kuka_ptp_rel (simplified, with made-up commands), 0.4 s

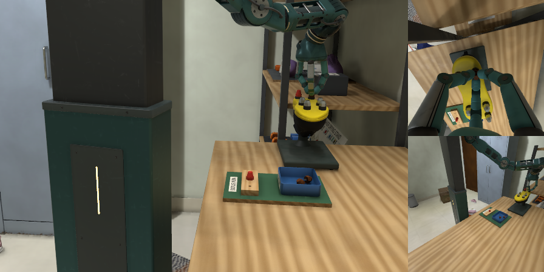R joints 49 48 48 39 -103 75, 486 -366 1013, 8 -7 -99, -50 -87 2, 6, tips 0 -11 151, 10 6 152, -10 6 152. Torso joints 814. Base. Camera -880 -431 1207, 93 28 -25, 29 -96 1

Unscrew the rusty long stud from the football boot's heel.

PTP_REL {A1 -0.97, A2 5.70, A3 -11.36, A4 -5.43, A5 -3.80, A6 -16.06}
GRIP(24.6)
